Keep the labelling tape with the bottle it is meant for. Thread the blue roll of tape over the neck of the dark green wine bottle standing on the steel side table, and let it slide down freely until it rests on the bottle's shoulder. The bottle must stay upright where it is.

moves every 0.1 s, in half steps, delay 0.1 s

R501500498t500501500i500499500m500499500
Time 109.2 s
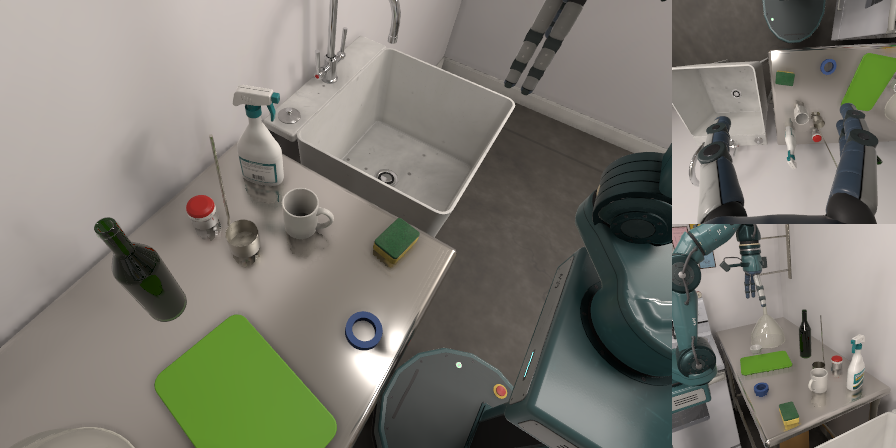C556 R562563355500600500445500417106t500437622i510562623m490562623e604538331

R495510491t500505500i500495500m500495500
R486524478501498503500
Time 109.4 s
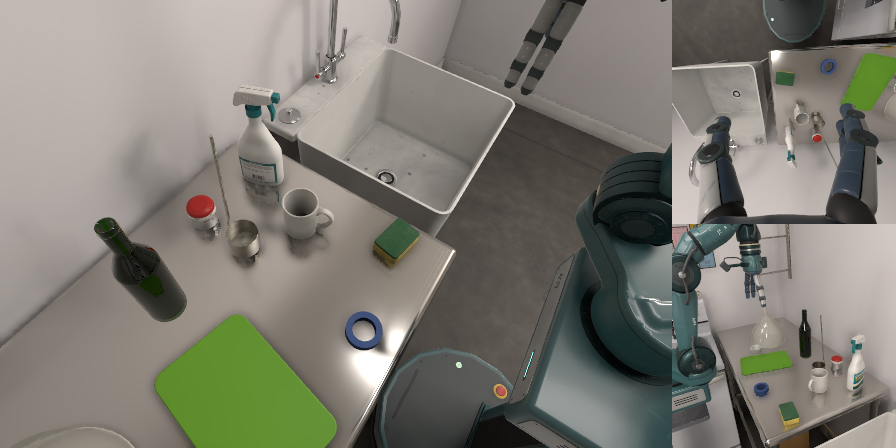C556 R562563355500600500445500417106t500437622i510562623m490562623e604538331

R472540465502494505500t500504500i500496500m500496500
R464556454503492508500t500506502i500496501m500496501
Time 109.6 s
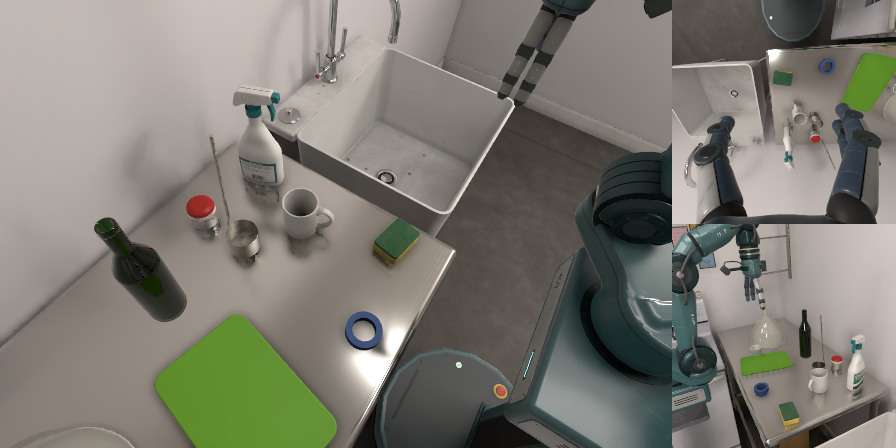C556 R561566353499600500445500416103t500441623i510558624m490558624e605538330

R460568448504492511500t500501500i500501500m500501500e530500496
R459574446505490513500t500506501i500495501m500495501e527500504
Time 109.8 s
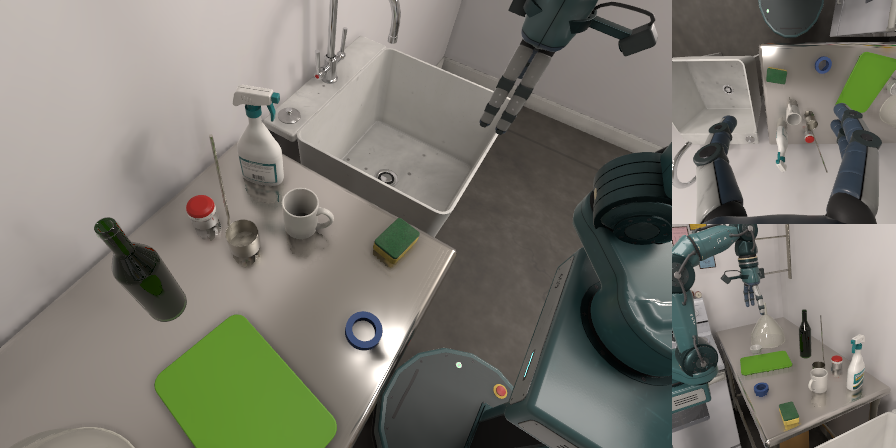C556 R555574347496600502449500414098t500444623i510556624m490556624e608538328

R461578446504488515500t500498499i500502499m500502499
R462580449503488517500t500503501i500497501m500497501
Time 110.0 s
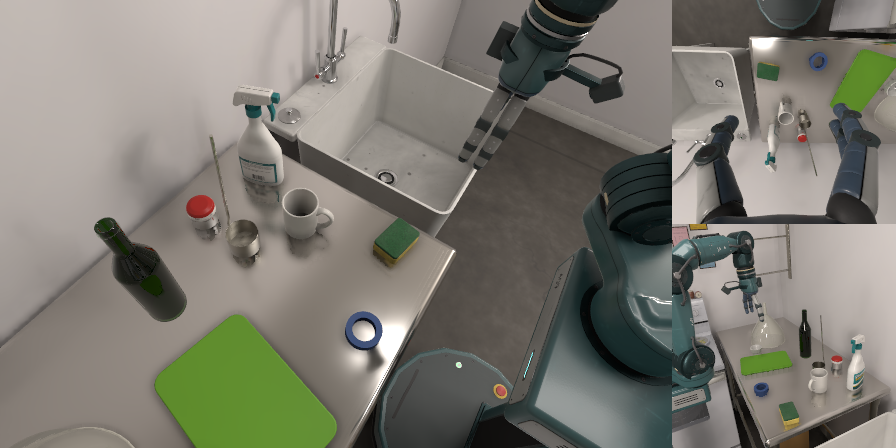C556 R550583341491600504452499412095t500446623i510555624m490555624e610538329

R459582450505488518500t500497499i500502499m500502499
R461584451505486518500
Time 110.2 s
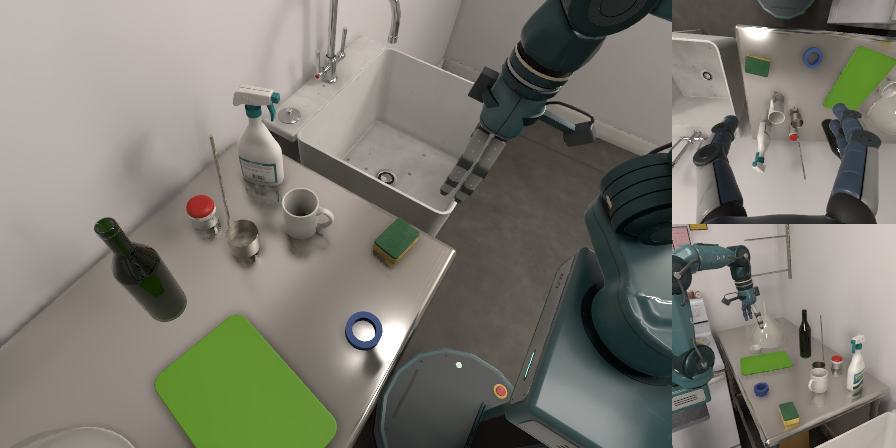C556 R546592335485599505456498410095t500445624i510555624m490555624e611538329

R466586455505486518500
R468588459505486518500
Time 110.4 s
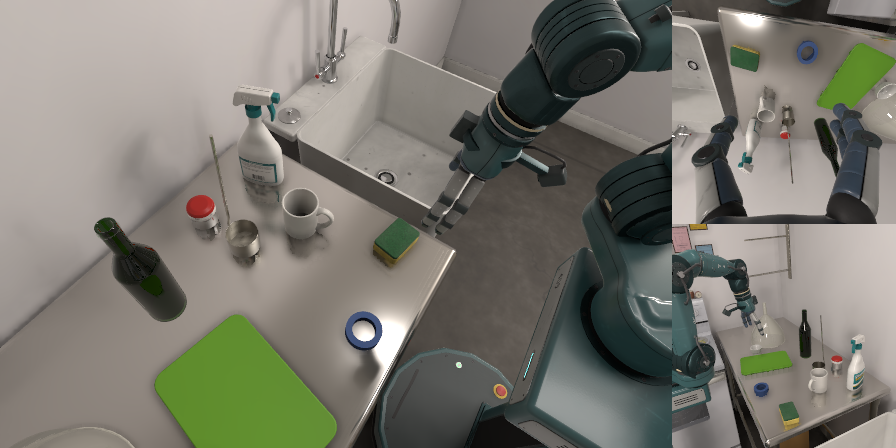C556 R541602330479597507461498408098t500444623i510556623m490556623e611538329

R469590461505486518500
R470592464508486517500
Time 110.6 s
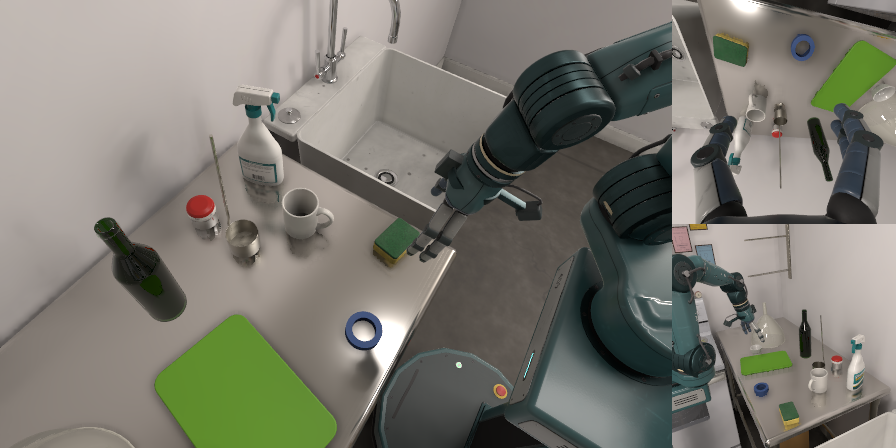C556 R537612326472596508466498406099t500443623i510556623m490556623e608538329

R472594465508486517500
R475594468506488516500e442520473
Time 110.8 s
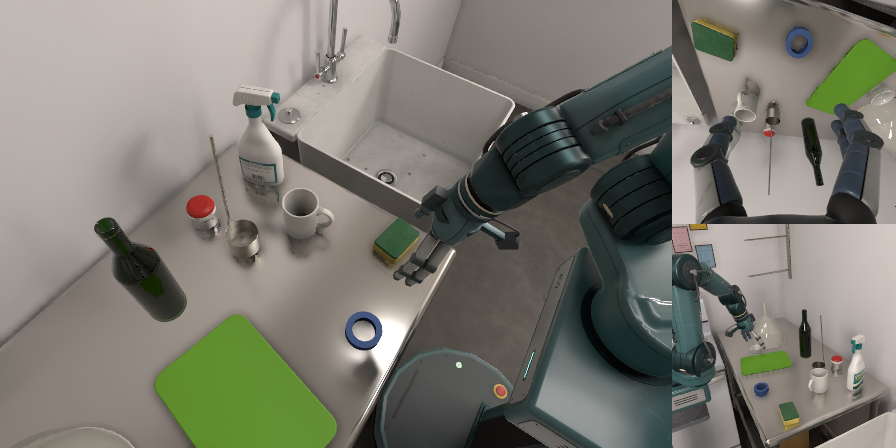C556 R534622322466594510471499404099t500443623i510556623m490556623e603538328

R480596473504488515500e444538463
R483598475502488514500e456558457
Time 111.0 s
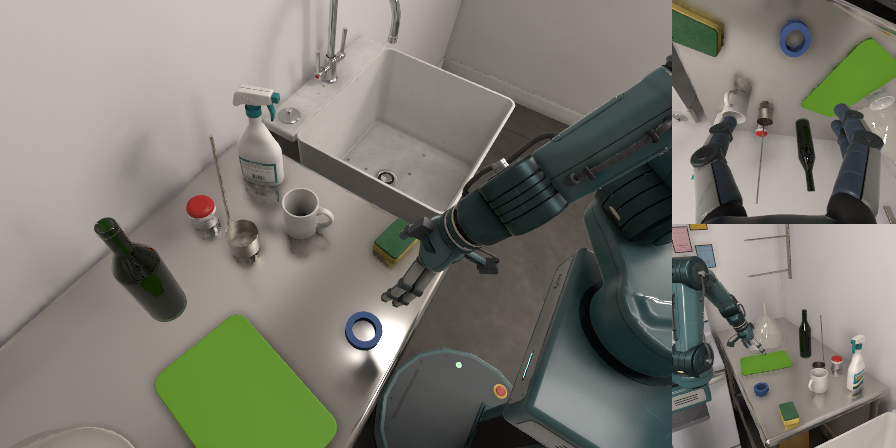C556 R531633319461591510475500403099t500443622i510556623m490556623e596540325

R489590477500492509500e471568458
R493574486499496506500e482564467
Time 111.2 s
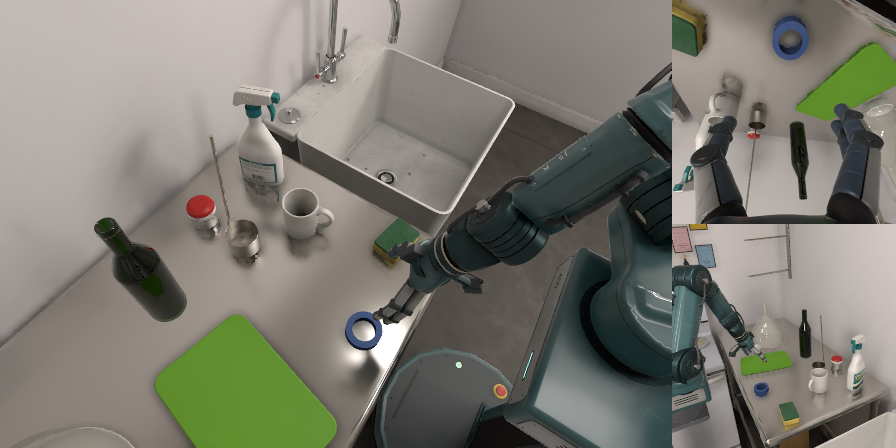C556 R529643316457590509480500402099t500443622i510556623m490556623e590546320

R493562492500496504500e483550479
R492564494501498503500e469546486
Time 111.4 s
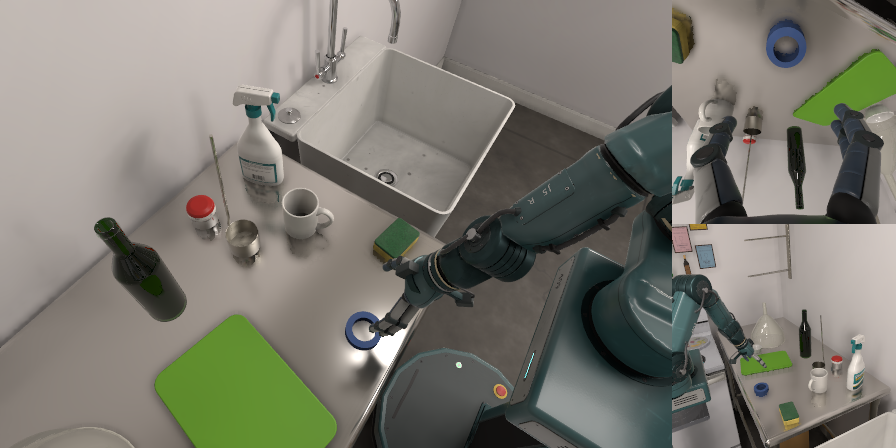C556 R528651314455589509481500402099t500443622i510556623m490556623e588553316

R490574493501498503500e458552487
R490582493e458560487
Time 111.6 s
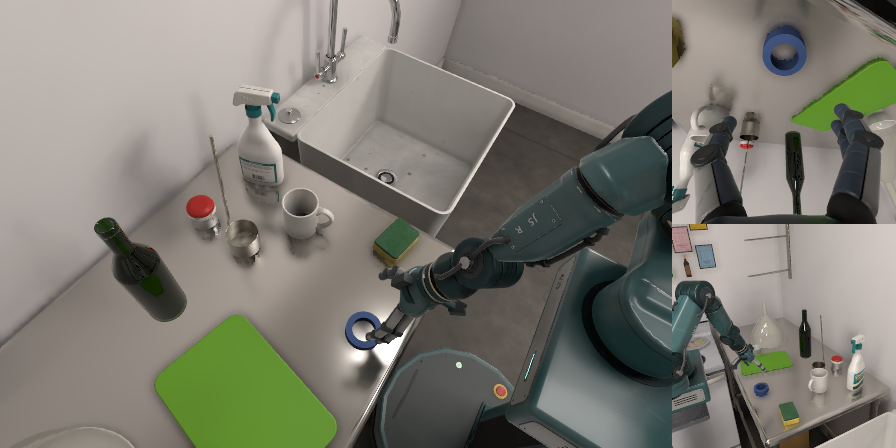C556 R528659313455589509482501402099t500443622i510556623m490556623e585558315

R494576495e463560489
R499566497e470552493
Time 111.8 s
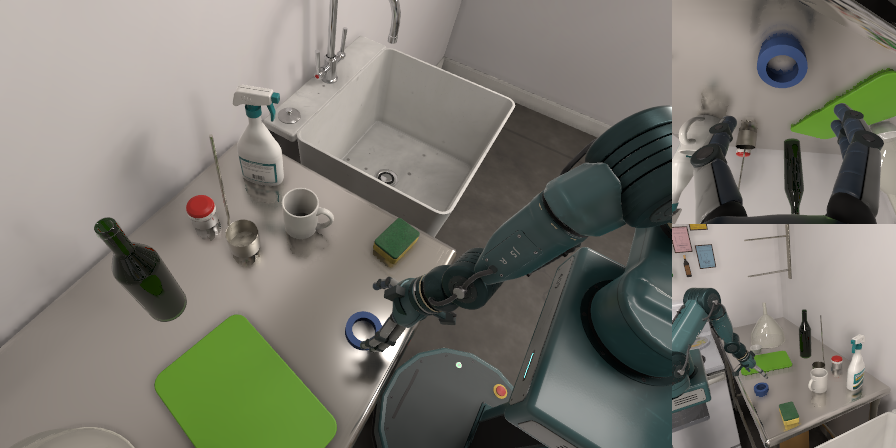C556 R527668313454589509482501402099t500443622i510556623m490556623e579565313

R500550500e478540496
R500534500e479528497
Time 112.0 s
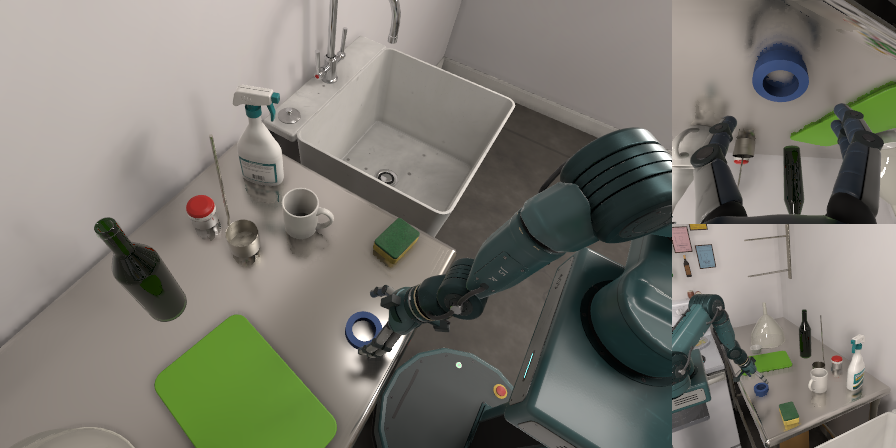C556 R526675312454588509482501402099t500443622i510556623m490556623e576571312

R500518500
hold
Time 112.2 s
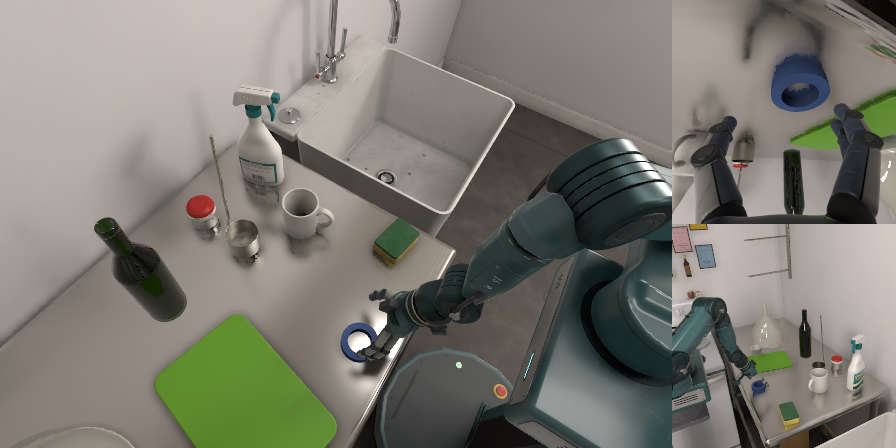C556 R526678312454588509482500402099t500443622i510556623m490556623e574574312

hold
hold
